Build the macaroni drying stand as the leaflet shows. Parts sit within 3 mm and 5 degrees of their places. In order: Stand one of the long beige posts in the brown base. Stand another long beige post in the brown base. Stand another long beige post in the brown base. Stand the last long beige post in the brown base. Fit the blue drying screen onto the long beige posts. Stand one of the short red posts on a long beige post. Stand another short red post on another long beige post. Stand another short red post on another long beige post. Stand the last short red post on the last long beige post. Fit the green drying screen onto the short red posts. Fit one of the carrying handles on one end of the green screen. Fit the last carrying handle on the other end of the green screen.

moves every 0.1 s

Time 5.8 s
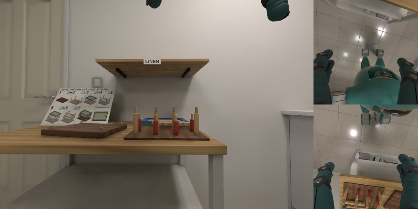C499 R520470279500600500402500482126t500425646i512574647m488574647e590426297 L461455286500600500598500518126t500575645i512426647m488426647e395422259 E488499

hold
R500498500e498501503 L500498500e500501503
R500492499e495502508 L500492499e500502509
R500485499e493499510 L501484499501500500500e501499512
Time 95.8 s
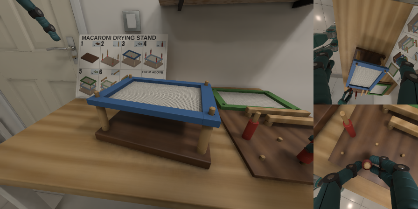C529 R578541286485588544595500532013t500485645i512516647m488515647e637468210 L431495323524597499503500600126t500575645i512426647m488426647e376463266 E507529

R488487506
R482487509e497505518
R477484512
R469478516499500500500
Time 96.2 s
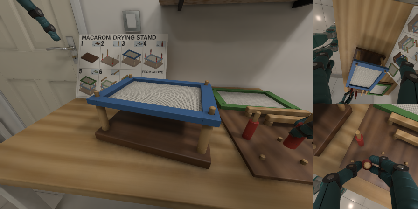C529 R571536290485588544595500532013t500485645i512515647m488515646e636470218 L431495323524597499503500600126t500575645i512426647m488426647e376463266 E507529

R461473519
R458472520499500500500
R457473520
R457472520499500500500
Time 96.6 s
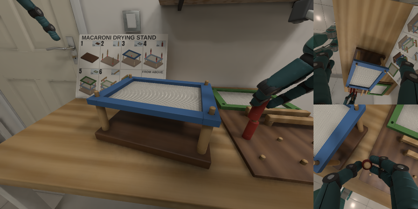C529 R553524298485589543595500532013t500485645i512515647m488515646e627477239 L431495323524597499503500600126t500575645i512426647m488426647e376463266 E507529

R458472520
R458472520499500499500
R458473520
R458473520499500500500
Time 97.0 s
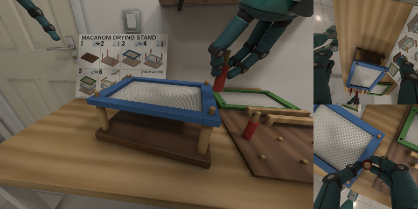C529 R533510309486590542595500532013t500485645i512515647m488515646e611475259 L431495323524597499503500600126t500575645i512426647m488426647e376463266 E507529

R459472520
R459472520
R458473520499500500500
R458473520
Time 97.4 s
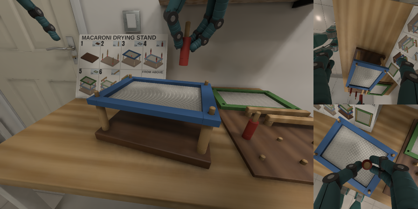C529 R517499317486591540595500532013t500485645i512515647m488515646e593468273 L431495323524597499503500600126t500575645i512426647m488426647e376463266 E507529

R458472520
R459472520500500499500
R459473520
R458475521499500500500
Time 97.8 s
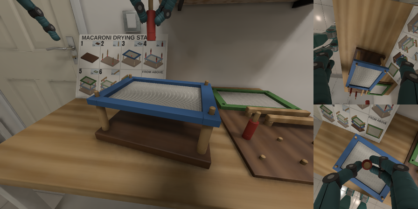C529 R496485327487591539595500532013t500485645i512515647m488515646e572458280 L431495323524597499503500600126t500575645i512426647m488426647e376463266 E507529

R458479522
R460492525500500500500
R464508527500500500500
R478529525
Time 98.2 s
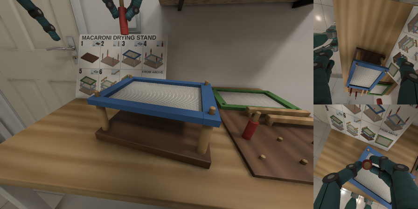C529 R480484338487592537595500532013t500485645i512515647m488515646e550453280 L431495323524597499503500600126t500575645i512426647m488426647e376463266 E507529

R491544520
R500549517
R502544513
R502534509
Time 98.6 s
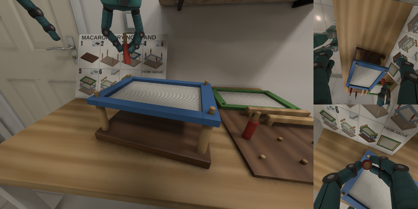C529 R479504345487592538595500532013t500485645i512515647m488515646e546462281 L431495323524597499503500600126t500575645i512426647m488426647e376463266 E507529

R501523506i500495498m500497499
R500511503
R500504501
hold
hold
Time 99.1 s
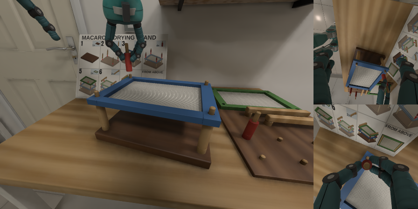C529 R479508346487592538595500532013t500485645i512515646m488515646e546466281 L431495323524597499503500600126t500575645i512426647m488426647e376463266 E507529

R500502503501500500500
R500503507503500500500
R499504507
R499504506502500500500
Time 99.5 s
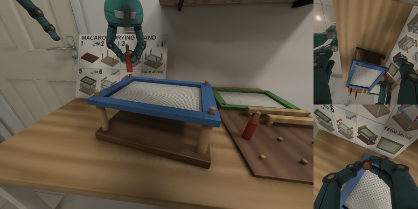C529 R479510349487591540595499532013t500485645i512515646m488515646e545466281 L431495323524597499503500600126t500575645i512426647m488426647e376463266 E507529

R499504504502500501500
R500505502
R501506501
R500508500
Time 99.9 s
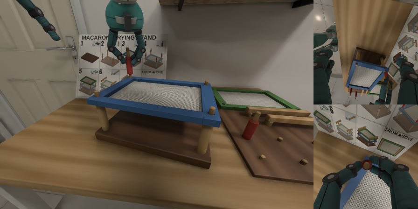C529 R479512350486590542595500532013t500485645i512515646m488515646e546468281 L431495323524597499503500600126t500575645i512426647m488426647e376463266 E507529

R500510500
R500509500
R500505500
hold
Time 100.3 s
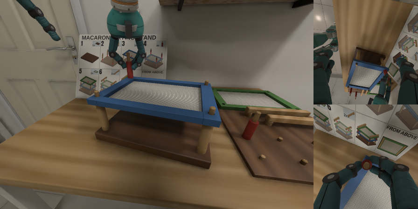C529 R479515350486590542595500532013t500485645i512515646m488515646e546469281 L431495323524597499503500600126t500575645i512426647m488426647e376463266 E507529

hold
R500501500
Rt500503499i500497499m500498500
Rt500501500i500499500m500499500
Rt500499500i500501500m500501500
Rt500498500i500502500m500502500
Rt500497500i500503500m500504500
Rt500496500i500504500m500505500
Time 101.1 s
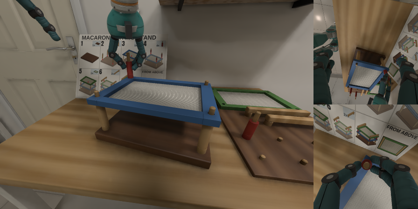C529 R479516350486590542595500532017t500483646i512517647m488517647e546470281 L431495323524597499503500600126t500575645i512426647m488426647e376463266 E507529

Rt500494500i500505500m500505500
hold
hold
hold
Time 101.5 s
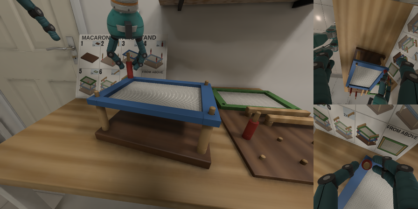C529 R479516350486590542595500532027t500478646i512522647m488521647e546470281 L431495323524597499503500600126t500575645i512426647m488426647e376463266 E507529

R500498500
R500488500
R500475499
R499461496500501500500
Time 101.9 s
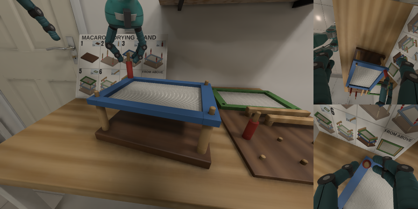C529 R479508349486590542595500531028t500477646i512522647m488521647e546466281 L431495323524597499503500600126t500575645i512426647m488426647e376463266 E507529

R499452492499503499500e494475498
R500447489498504499500
R502449487498504500500
R515458482498505500500
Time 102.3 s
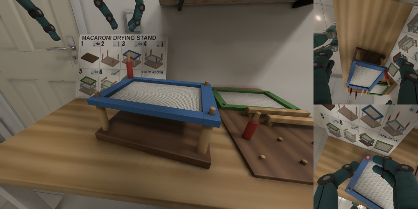C529 R480486344489591541597500526028t500477646i512522647m488521647e544455280 L431495323524597499503500600126t500575645i512426647m488426647e376463266 E507529

R528470477497506500500
R539489476497506500500
R545505476498505500500
R547515477498504500500
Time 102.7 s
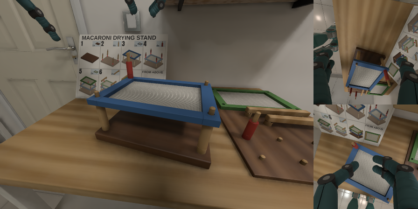C529 R494482334492592539598500519028t500477646i512522647m488521647e562453280 L431495323524597499503500600126t500575645i512426647m488426647e376463266 E507529

R547519478498504500500e549519496
R546521478497504500500e547520492
R546521479497504500500e545518489
R546520479498504499500
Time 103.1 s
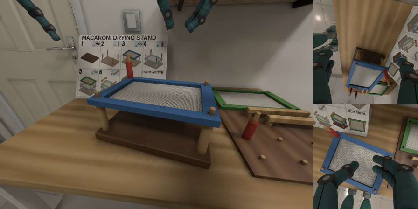C529 R517491323495593537599501512028t500477646i512522647m488521647e583460276 L431495323524597499503500600126t500575645i512426647m488426647e376463266 E507529

R546521478498504499500
R546520478498504500500
R546520479497504500500
R546520479497504500500
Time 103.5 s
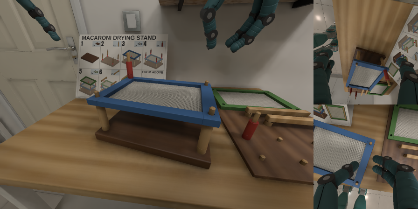C529 R537500313497594535600501506028t500477646i512522647m488521647e602466267 L431495323524597499503500600126t500575645i512426647m488426647e376463266 E507529

R546519479498504500500
R546520479498504499500
R546520479498504499500
R546520478498504500500
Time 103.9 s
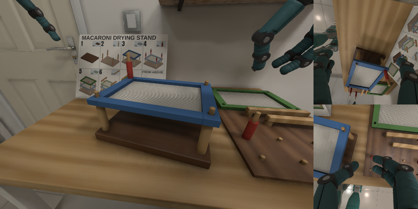C529 R558509303500595532600501500028t500477646i512522647m488521647e619470251 L431495323524597499503500600126t500575645i512426647m488426647e376463266 E507529

R546519478498504500500
R546519479498504500500
R546520479499504500500
R546520479499504499500
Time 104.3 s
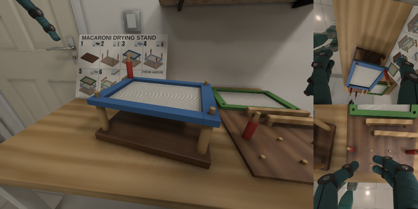C529 R578518293501595530600501494028t500477646i512522647m488521647e632468230 L431495323524597499503500600126t500575645i512426647m488426647e376463266 E507529

R545520479498504499500
R542521480498504500500
R538520482499503500500
R528517487499502500500
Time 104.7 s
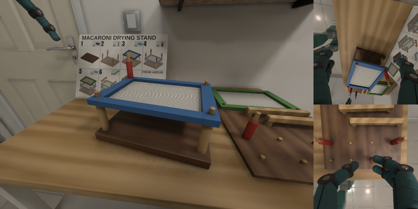C529 R595526285503596528599500489028t500477646i512522647m488521647e637460211 L431495323524597499503500600126t500575645i512426647m488426647e376463266 E507529

R516514492499502500500
R507508497
R502503499
hold
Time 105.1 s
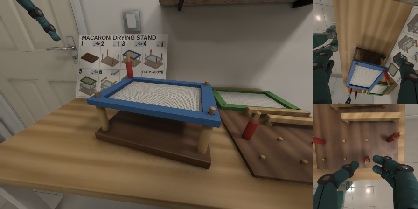C529 R598529283503596528599500487028t500477646i512522647m488521647e637458207 L431495323524597499503500600126t500575645i512426647m488426647e376463266 E507529

hold
R500509501
R500518501
R500527501
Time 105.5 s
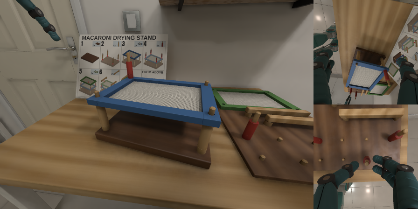C529 R598535283503596527599500487028t500477646i512522647m488521647e637460208 L431495323524597499503500600126t500575645i512426647m488426647e376463266 E507529

R500529501
R499525500
R499517499
R500509500
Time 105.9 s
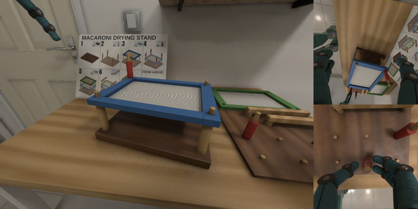C529 R598544283503596527599500487028t500477646i512522647m488521647e637467210 L431495323524597499503500600126t500575645i512426647m488426647e376463266 E507529

hold
R500500500
hold
Rt500505500i500496500m500496500
Rt500506500i500495500m500495500
Rt500506500i500495500m500495500
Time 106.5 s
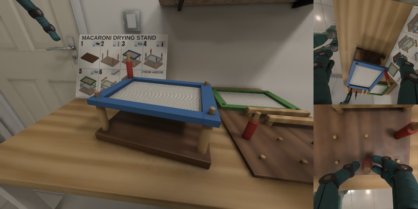C529 R598544284503596527599500487022t500481646i512520647m488519647e637467210 L431495323524597499503500600126t500575645i512426647m488426647e376463266 E507529

Rt500506500i500495500m500495500
Rt500506500i500495500m500495500
Rt500506500i500495500m500495500
Rt500502499i500499499m500499499
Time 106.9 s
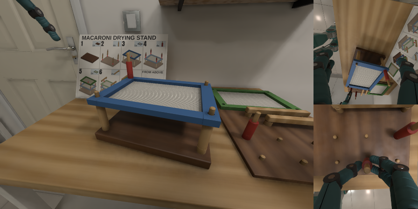C529 R598544284503596527599500487013t500486646i512516647m488515647e637467210 L431495323524597499503500600126t500575645i512426647m488426647e376463266 E507529

Rt500505497i500496498m500496498
R500499500
R500493500t500506498i500495499m500495499
R500486500
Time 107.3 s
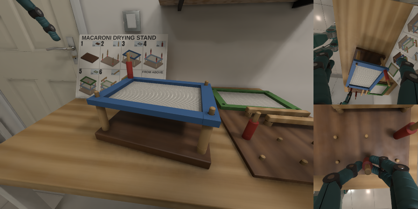C529 R598543284503596527599500487012t500486645i512515646m488515647e637466209 L431495323524597499503500600126t500575645i512426647m488426647e376463266 E507529

R500483500
R500482500
R500479500
R499474501
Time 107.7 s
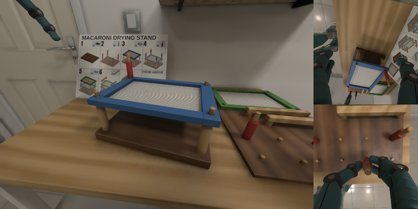C529 R598535283503596527599500487012t500486646i512515647m488515647e637462208 L431495323524597499503500600126t500575645i512426647m488426647e376463266 E507529

R489466503500499500500e498488504
R477463504500498500500e497494513
R464469507499496500500
R454478509499495500500
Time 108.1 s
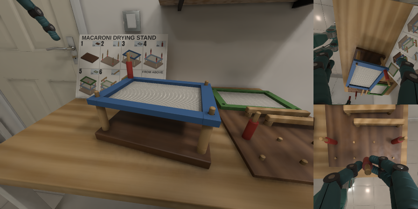C529 R589520285503596527600500490012t500486646i512515647m488515647e636460214 L431495323524597499503500600126t500575645i512426647m488426647e376463266 E507529

R449488510499495500500
R448491511500495500500
R448492510500495500500
R448492509500495500500
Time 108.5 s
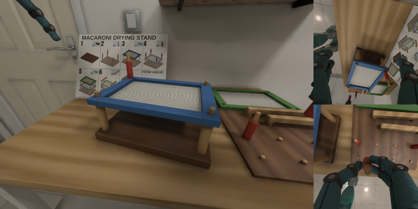C529 R566516290501596527600500498012t500486646i512515647m488515647e629470237 L431495323524597499503500600126t500575645i512426647m488426647e376463266 E507529

R448492509500495500500
R447493509499495501500
R448493510499495501500
R448492510500495500500
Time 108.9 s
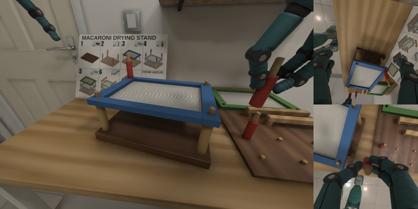C529 R546513294499597526600500505012t500486646i512515647m488515647e613474258 L431495323524597499503500600126t500575645i512426647m488426647e376463266 E507529

R448492509500495500500e457493535
R448493509500494500500e458482530
R448493509500494500500e457482526
R449493509500495501500
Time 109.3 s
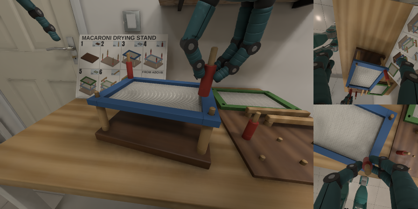C529 R521509299497597526599499514012t500486646i512515647m488515647e594468272 L431495323524597499503500600126t500575645i512426647m488426647e376463266 E507529

R449492509500495501500
R448492509500495500500
R448493509500495500500
R449493509500495501500
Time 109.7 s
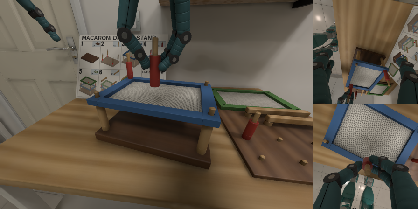C529 R498506303495597525598499521012t500486646i512515647m488515647e572465280 L431496323524597499503500600126t500575645i512426647m488426647e376464266 E507529

R449493509500495501500
R449495509500494500500
R452500509501495500500
R458504508501496501500
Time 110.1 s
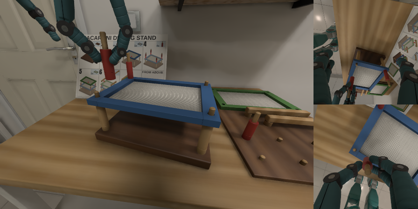C529 R475504308493597524596500529012t500486646i512515647m488515647e551462281 L431496323524597499503500600126t500575645i512426647m488426647e376463266 E507529

R472509505500497501500
R485512502
R495509501
hold
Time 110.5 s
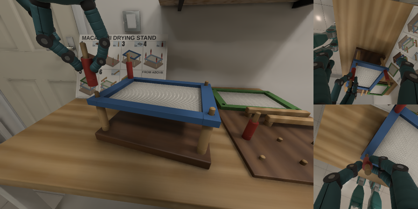C529 R467508310492597523595500531012t500486646i512515647m488515647e543463280 L431496323524597499503500600126t500575645i512426647m488426647e376464266 E507529

hold
R500500500
hold
R499503502500500499500
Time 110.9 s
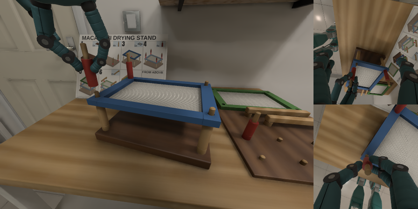C529 R467508310492597524595500531012t500486646i512515647m488515647e543463280 L431496323524597499503500600126t500575645i512426647m488426647e376464266 E507529

R498505505500500498500
R497506505499499498500
R498506504499499498500
R499506503
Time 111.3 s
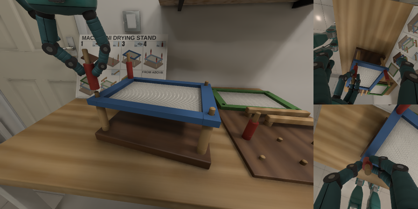C529 R466511312495597522595498532012t500486646i512515647m488515647e541464280 L431496323524597499503500600126t500575645i512426647m488426647e376464266 E507529

R499506501
R500507500
R500508500
R500509500
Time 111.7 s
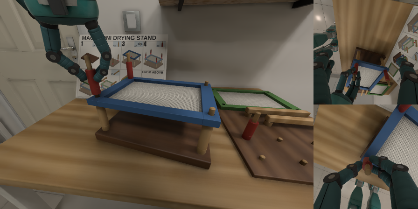C529 R466514312495597522595498532012t500486646i512515647m488515647e540465280 L431496323524597499503500600126t500575645i512426647m488426647e376464266 E507529

R500509500
R500505500
R500502500
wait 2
Rt500503499i500497499
Rt500501500i500499500m500499500
Rt500499500i500501500m500501500
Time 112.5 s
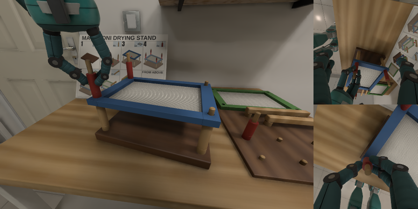C529 R466516312495597523595498532012t500486646i512515647m488515647e540467280 L431496323524597499503500600126t500575645i512426647m488426647e376464266 E507529

Rt500498500i500502500m500502500
Rt500497500i500504500m500504500
Rt500496500i500505500m500505500
Rt500493500i500507500m500506500
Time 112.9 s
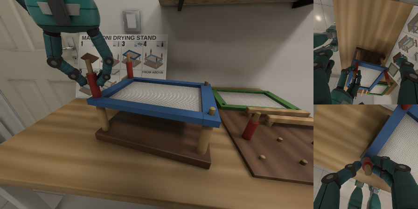C529 R466516312495597522595498532020t500482646i512519647m488519647e540467280 L431496323524597499503500600126t500575645i512426647m488426647e376464266 E507529

Ri500504500
Rt500496499
Rm500501499
R500498500
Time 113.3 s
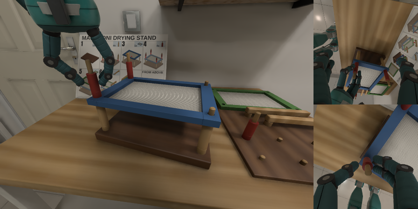C529 R466516312495597522595498532028t500477645i512522647m488522647e540467280 L431495323524597499503500600126t500575645i512426647m488426647e376464266 E507529

R500488500
R501476500
R502462500500501500500
R506453500e500477499
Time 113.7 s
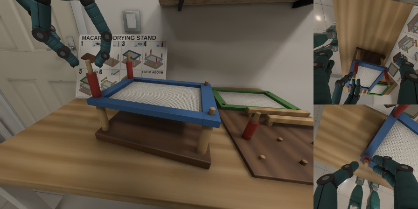C529 R467503312495597523595498531028t500477645i512522647m488522646e540461279 L431495323524597499503500600126t500575645i512426647m488426647e376464266 E507529

R517453499500502500500
R529462499500503500500
R540480499500503500500
R548499498500504500500e548495503
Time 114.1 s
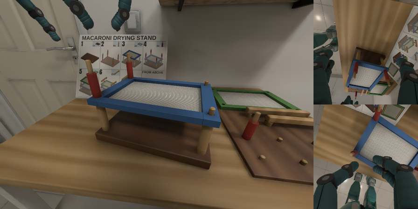C529 R481491311495597523596498527029t500477645i512522647m488522646e550454280 L431496323524597499503500600126t500575645i512426647m488426647e376463266 E507529

R550514498501505500500e553501501
R549520497501505500500
R548522497500504501500
R548522498500504500500
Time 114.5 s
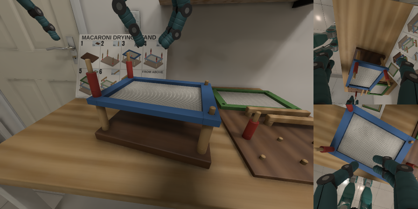C529 R503499309496597525598499521029t500477645i512522647m488522646e573457279 L431495323524597499503500600126t500575645i512426647m488426647e376463266 E507529

R548523498500504500500
R548523497500505500500
R548522497500505500500
R548522498500504500500
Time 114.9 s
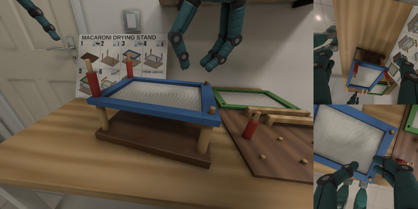C529 R524509308498597526599499514029t500477645i512522647m488522646e593463273 L431495323524597499503500600126t500575645i512426647m488426647e376463266 E507529

R548522498501504501500
R549522498501504500500
R549523497500505500500
R547523497500505500500e534514469
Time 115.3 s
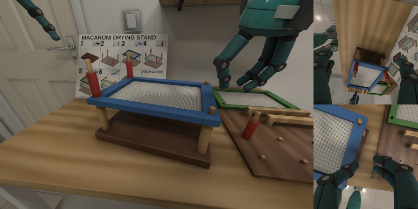C529 R545519306499596527600500507029t500477645i512522647m488522646e611468261 L431495323524597499503500600126t500575645i512426647m488426647e376463266 E507529

R544523498501504500500
R539522498501503500500
R528519499500502500500
R517515499500502500500
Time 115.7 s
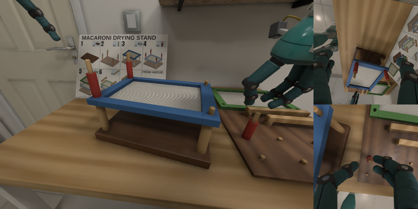C529 R560528305499596527600500503029t500477645i512522647m488522646e621473249 L431495323524597499503500600126t500575645i512426647m488426647e376463266 E507529

R507508500
R502503500
R500500500
hold
R500501500
R500509501
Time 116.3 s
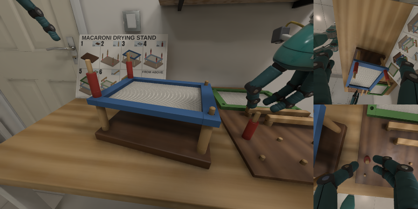C529 R561530305500596528600500502029t500477645i512522647m488522646e622473247 L431495323524597499503500600126t500575645i512426647m488426647e376463266 E507529

R500518501
R500525501
R500529500
R500525500
